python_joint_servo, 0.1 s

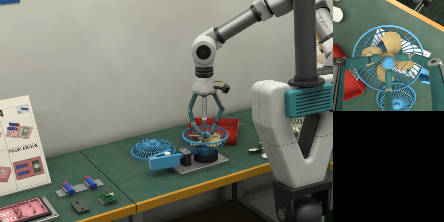R joints 133 12 -132 97 -53 59 150, 494 36 906, 0 0 -100, -1 100 0, 34, tips 0 -23 199, 20 12 199, -20 12 199. Torso joints 265. Camera -1064 831 1624, 87 -36 -34, -40 -91 -4
arm.servo_j([2.329, 0.204, -2.304, 1.699, -0.916, 1.029, 2.625])
arm.gripper.move(0.034)
arm.move_thumb(0.000, -0.023, 0.199)
arm.move_index(0.020, 0.012, 0.199)
arm.move_middle(-0.020, 0.012, 0.199)
torso.move(0.265)

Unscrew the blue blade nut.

arm.servo_j([2.332, 0.205, -2.309, 1.700, -0.911, 1.026, 2.645])
arm.move_middle(-0.019, 0.011, 0.199)
